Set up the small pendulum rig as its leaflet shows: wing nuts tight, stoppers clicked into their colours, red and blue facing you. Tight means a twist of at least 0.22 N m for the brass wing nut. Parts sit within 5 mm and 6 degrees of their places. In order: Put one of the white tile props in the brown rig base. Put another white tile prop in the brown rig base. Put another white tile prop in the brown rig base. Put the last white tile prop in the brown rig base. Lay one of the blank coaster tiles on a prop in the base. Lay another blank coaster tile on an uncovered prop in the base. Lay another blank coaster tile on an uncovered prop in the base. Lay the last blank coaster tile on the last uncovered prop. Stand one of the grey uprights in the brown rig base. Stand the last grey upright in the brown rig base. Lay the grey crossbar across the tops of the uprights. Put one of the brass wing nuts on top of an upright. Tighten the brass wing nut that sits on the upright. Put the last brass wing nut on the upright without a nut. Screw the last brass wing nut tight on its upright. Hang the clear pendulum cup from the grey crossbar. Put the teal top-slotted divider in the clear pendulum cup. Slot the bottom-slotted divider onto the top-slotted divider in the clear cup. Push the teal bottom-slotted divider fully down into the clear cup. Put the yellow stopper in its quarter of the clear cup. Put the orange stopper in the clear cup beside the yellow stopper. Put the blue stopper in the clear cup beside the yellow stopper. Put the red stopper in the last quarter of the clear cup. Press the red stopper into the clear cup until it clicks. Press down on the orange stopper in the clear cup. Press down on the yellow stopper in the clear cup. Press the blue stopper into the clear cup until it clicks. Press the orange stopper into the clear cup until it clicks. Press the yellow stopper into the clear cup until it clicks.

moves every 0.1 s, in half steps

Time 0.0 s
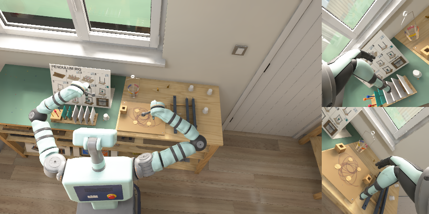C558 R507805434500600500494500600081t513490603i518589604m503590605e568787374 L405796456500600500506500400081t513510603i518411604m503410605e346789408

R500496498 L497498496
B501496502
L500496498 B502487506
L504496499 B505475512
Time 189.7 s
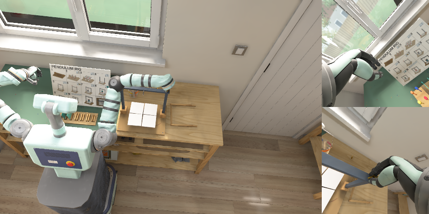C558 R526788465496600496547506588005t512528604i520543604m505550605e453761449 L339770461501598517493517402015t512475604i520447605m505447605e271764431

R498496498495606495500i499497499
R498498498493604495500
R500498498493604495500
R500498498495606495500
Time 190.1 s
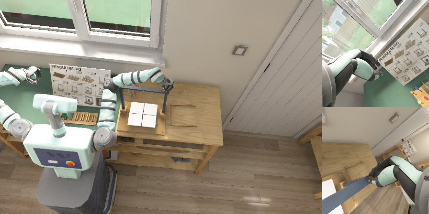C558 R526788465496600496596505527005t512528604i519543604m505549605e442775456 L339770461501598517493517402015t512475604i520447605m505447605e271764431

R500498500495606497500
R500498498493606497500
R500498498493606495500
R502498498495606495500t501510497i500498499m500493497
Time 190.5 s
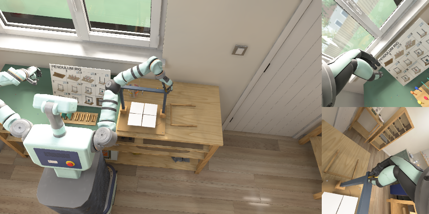C558 R526788465496600496586501449005t512528604i519543604m505550605e444779457 L339770461501598517493517402015t512475604i520447605m505447605e270764431

R502498498495604497500t500503499i500499500m500498499
R501498496495598497500t500499500i500501500m500501500
R501498496497562494500t501499500i500502500
R499496496499524496500t501498500i500502500m500501500
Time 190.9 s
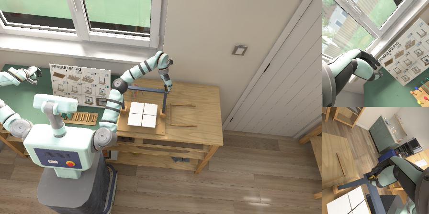C558 R526788465496600495544497410009t511527604i520544604m505552606e456771453 L339770461501598517493517402015t512475604i520447605m505447605e270764431

R498496498t501498500i500503500m500502499
Rt501496500i500504500m499504499
Rt502496500
R499498496502494502500t501498500m499503500
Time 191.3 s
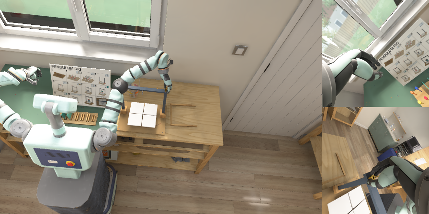C558 R526788465496600495544497410017t513522604i520548604m504556605e457771453 L339770461501598517493517402015t512475604i520447605m505447605e270764431

R499500496503462504500t500501500m500501500
R499498496503428504500i500504500m501499500
R497496496502444500500t500501500i500505501
R497492496502478498500
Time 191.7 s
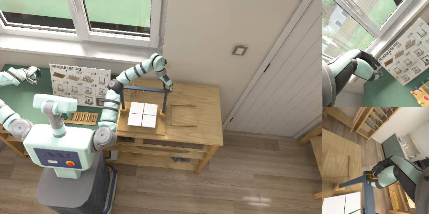C558 R526788465496600496573500432017t512524604i520552605m505555605e449777456 L339770461501598517493517402015t512475604i520447605m505447605e271764431

R501478496505496495500
R501464496509494493500i500501500e493478495
R501470496507460495500i500501500
R499488496504418497500
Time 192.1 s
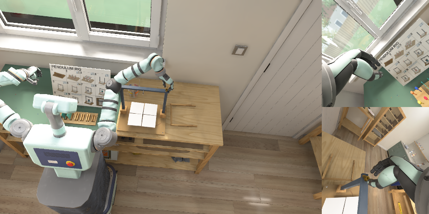C558 R526783465500600501587501450018t512524604i520554605m505555605e446775456 L339770461501598517493517402015t512475604i520447605m505447605e270764430

R498496498500398500500i500501500
R498496498500394500500
R501498496500394498500
R503498495500396498500
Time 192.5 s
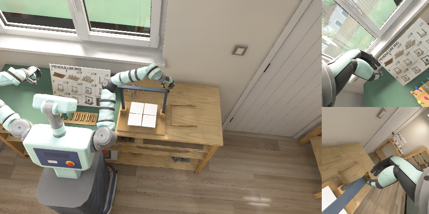C558 R526783465500600501596500528018t512524604i520554605m505555605e441775456 L339770461501598517493517402015t512475604i520447605m505447605e270764431

R501496496500394500500
R501498496500394500500
R501498496500394500500
R500498498498394500500
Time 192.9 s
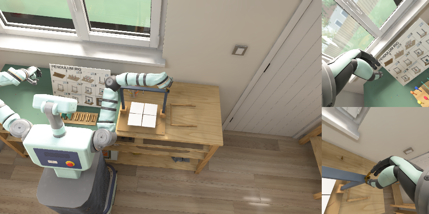C558 R526783465501600500547500588018t512524604i520555605m505555605e448761450 L339770461501598517493517402015t512475604i520447605m505447605e270764431

R500498498500392500500
R500498498500392502500
R499498496500392502500
R499496496500392500500
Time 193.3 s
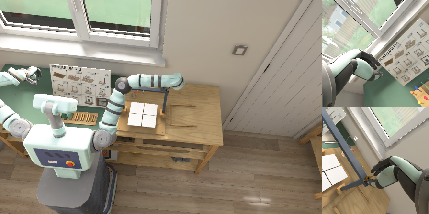C558 R526783465500600500467500595018t512524604i520555605m505555605e464750438 L339770461501598517493517402015t512475604i520447605m505447605e270764431

R499496496500394500500
R499500496500400500500
R499514496500436500500
R499530496502478500500
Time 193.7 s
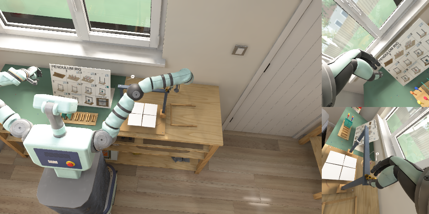C558 R527786465500600500420500560018t512524604i520555605m505555605e480750428 L339770461501598517493517402015t512475604i520447605m505447605e270764431

R498524498500496500500
hold
R497496496
Rt500502500i500498500m500499500
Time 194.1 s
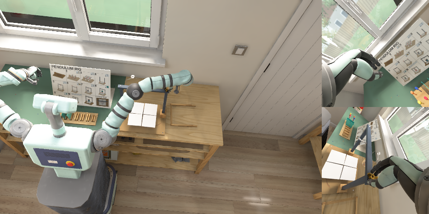C558 R526788465500600500420500560018t512524604i520554605m505555605e480752430 L339770461501598517493517402015t512475604i520447605m505447605e270764431

Rt500505500i500496500m500496500
Ri500496500
Rt500503499i500499500m500499500
Rt501513496i499494498m500495498
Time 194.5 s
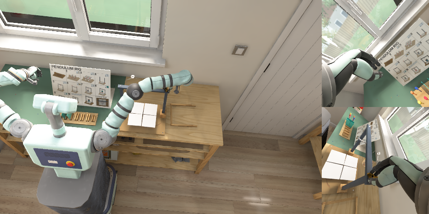C558 R526788465500600500420500560010t513528604i520551605m505552605e480752430 L339770461501598517493517402015t512475604i520447605m505447605e270764431

Rt502521492i498490496m499491496
R498496498500506500500t503523490i498488495m499489495
R498498498500540500500t502520491i498489496
R497498496500582500500t502518492
